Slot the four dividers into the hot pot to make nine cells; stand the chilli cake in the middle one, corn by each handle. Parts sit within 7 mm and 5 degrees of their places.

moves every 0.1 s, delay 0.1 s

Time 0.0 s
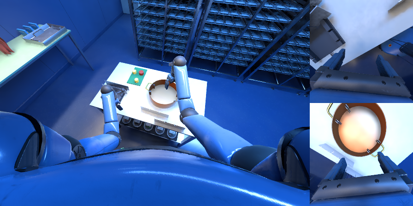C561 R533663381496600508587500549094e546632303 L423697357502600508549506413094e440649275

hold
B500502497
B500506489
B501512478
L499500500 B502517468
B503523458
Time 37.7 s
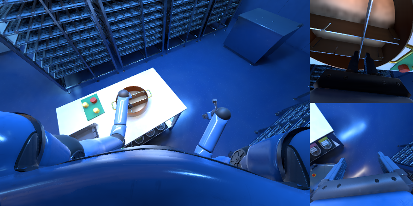C561 R606686329522591536595471514094e552653242 L434702375481590539408498461021e446650272

L468485476493511511500
L466493474492512511500
L467497474491512511500
L467498475491511511504
L467499474490511510500
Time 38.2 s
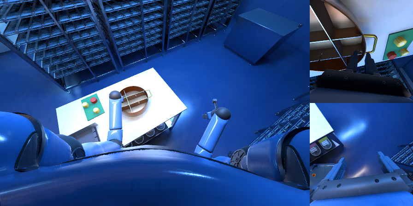C561 R606686329522591536595471514094e553653242 L417696361471591531405475483028e445652265

L467500474489511509500
L467500474489511508500
L468500474489512507503
L468500474488512507500
L468500474488511506500
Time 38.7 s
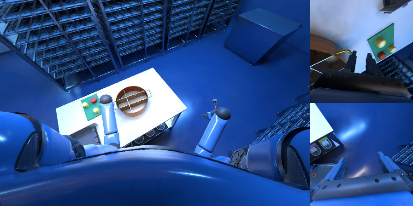C561 R606686329522591536595471514094e552653242 L399696347463591520409461511031e443653260

L468500474487511505500
L469499474487511505503
L469499474487512504500
L468500474487512503500
L468500474487511502500
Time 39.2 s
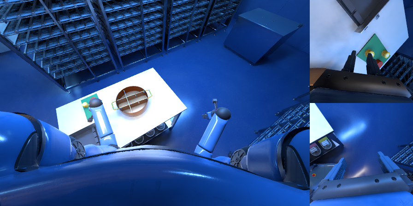C561 R606686329522591536595471514094e552653242 L381696332459591507418460540034e442653258

L469500474486511501504
L469500474486511500500
L469499474487512499500
L469500474487512499500
L469501474487512498504
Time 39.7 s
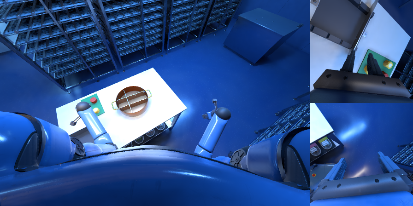C561 R606686329522591536595471514094e552653242 L364696318459591493430473566038e438652260

L469502474487511497500
L469503473487511496500
L472505476488511496500
L477509480490509496500
L484509487494506497500
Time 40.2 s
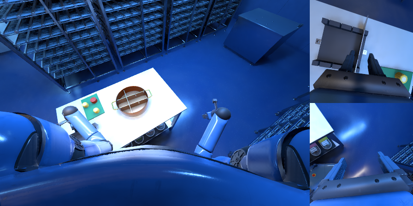C561 R606686329522591536595471514094e553653242 L348699304463591481445495583042e431651264

L493507494497503499500
L498504498499501500500
hold
L500500500
hold
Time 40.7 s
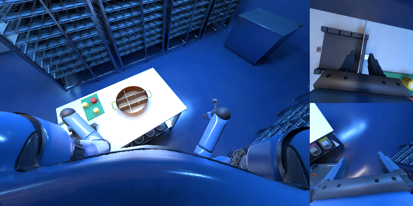C561 R606686329522591536595471514094e552653242 L344702302464591478448500586042e428650265

hold
L501506500
L501515500500500500490
L501523500
L500527500500500500486
L500525500
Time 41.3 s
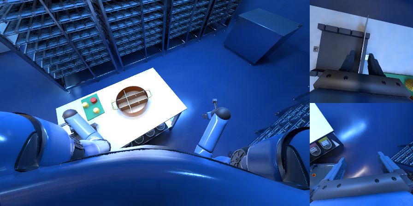C561 R606686329522591536595471514094e552653242 L344708302464591478448500586035e428650265

L500519500
L500510500
L500503500
hold
L500500500500500500472
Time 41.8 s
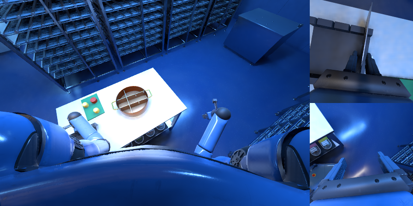C561 R606686329522591536595471514094e553653242 L345716302464591478448500585028e427650265

hold
hold
hold
hold
hold
hold
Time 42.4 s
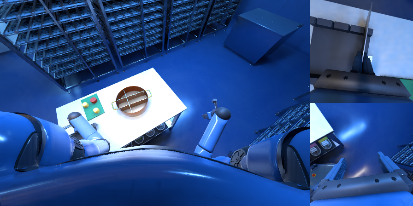C561 R606686329522591536595471514094e553653242 L344716302464591478448500585007e427650265

hold
L500490500
L500480500
L500468500
L501460500
L505455502500502500500
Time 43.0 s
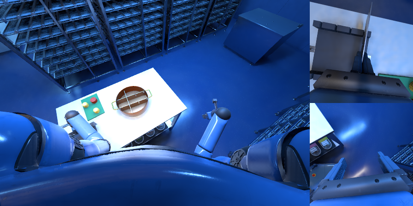C561 R606686329522591536595471514094e553653242 L345709302464591478448500586007e428650264

L510457507500504500500
L522467517500510500500
L534479526500515500500
L541489531500518500500
L542494533500519500500
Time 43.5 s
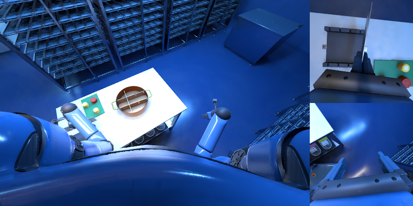C561 R606686329522591536595471514094e553653242 L354690309461591484461500592007e433651263

L542497532500519500500
L542498532500518499500
L543499532500519499500
L543499532500519500500
L543499532501519500500
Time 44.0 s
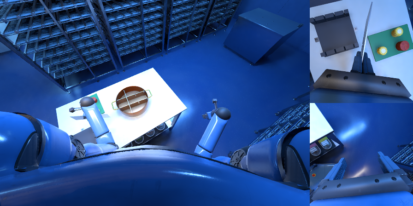C561 R606686329522591536595471514094e553653242 L377688326458591498496500600007e440652260

L543499533501519500500
L543499533500519500500
L543499532500519499500
L544499533501519499500
L544499533501519500500
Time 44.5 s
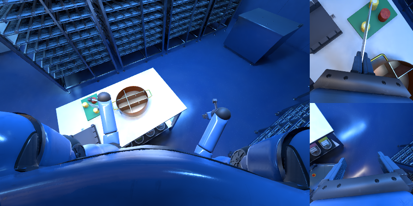C561 R606686329522591536595471514094e552653242 L400688344460591513531501595007e443652261

L543499532500519500500
L544498532500519499500
L544498532501519499500
L545499532501519500500
L545499532500519500500
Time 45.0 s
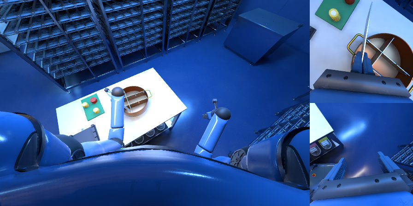C561 R606686329522591536595471514094e553653242 L424688361467591526562500578007e446651267

L544499531500518500500
L544501532501518499500
L543504531501519499500
L538509526500516500500
L530512520500512500500
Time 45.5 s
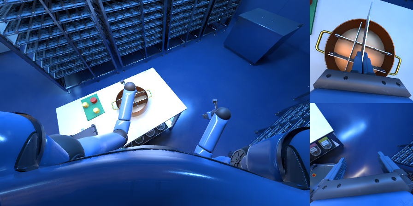C561 R606686329522591536595471514094e552653242 L447690379478591536586500552007e450648279

L517511511501507499500
L506507504501503499500
L501503500
hold
hold
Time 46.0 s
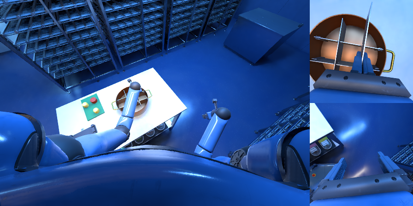C561 R606686329522591536595471514094e552653242 L456695384483591539591499541007e452647283

hold
L501505501500500501500
L501511501
L500513500
L500513499
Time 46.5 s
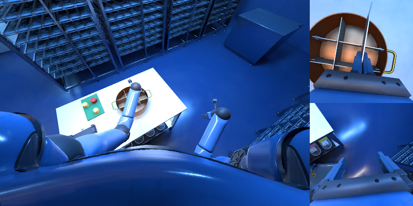C561 R606686329522591536595471514094e552653242 L456698385482590539591500541007e452647283

L500513499
L500513499
L500513499
L500514499
L500516499
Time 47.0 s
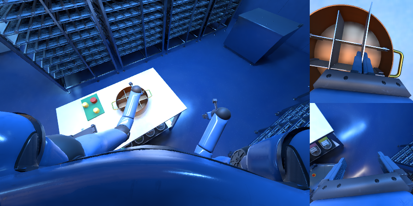C561 R606686329522591536595471514094e552653242 L456706385482590539591500541007e452647283

L500517499
L500516499
L500515499
L500512499
L500507500
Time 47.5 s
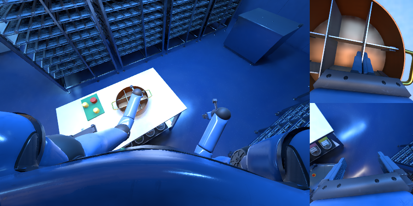C561 R606686329522591536595471514094e552653242 L456716384482590539591500541007e453646285

L500502500
L500500499500500500500
hold
hold
L500501500500500500514
hold
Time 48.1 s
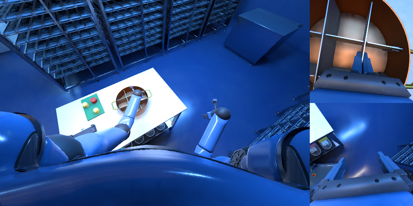C561 R606686329522591536595471514094e552653242 L456718385482591539591500541007e453646285

hold
hold
L500500500
hold
R500494500 L500492499
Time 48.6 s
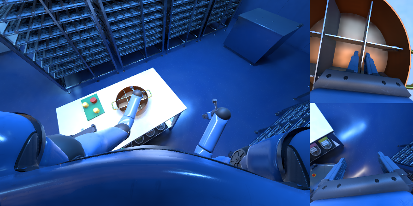C561 R606686329522591536595471514094e552653242 L456718385483591539591500541021e453646285

R500483500 L500478500
R500472500 L498465500
R500463499 L494455498499499500500
R500458500 L483455495498496499505
R500457500 L467463492498493497500
